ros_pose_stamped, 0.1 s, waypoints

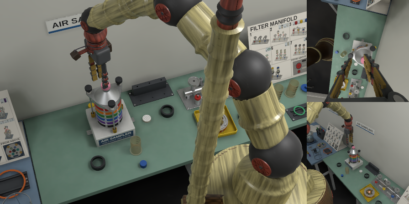R 507 487 358, 1 1 -100, 83 55 1, 42. Base. Camera -508 321 1500, 62 -1 -78, -2 -100 1
pose: {position: {x: 0.5070, y: 0.4872, z: 0.3584}, orientation: {x: -0.473, y: -0.881, z: -0.006, w: 0.000}}
gripper: {position: 0.0419}
base: {forward: 0.0000, left: 0.0000, turn_left: 0.000}

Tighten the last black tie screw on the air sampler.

pose: {position: {x: 0.4967, y: 0.4673, z: 0.3584}, orientation: {x: -0.403, y: -0.915, z: -0.002, w: -0.001}}
base: {forward: 0.0003, left: 0.0002, turn_left: 0.000}
